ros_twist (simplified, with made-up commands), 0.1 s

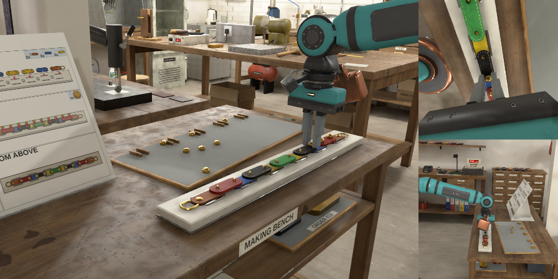R 654 -182 45, 0 0 -100, 95 -32 0, 14. Camera 512 704 333, 38 -87 -32, -91 -41 2

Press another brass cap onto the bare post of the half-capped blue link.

twist: {linear: {x: 0.000, y: 0.003, z: -0.008}, angular: {x: 0.00, y: 0.00, z: 0.00}}
gripper: {position: 0.000}
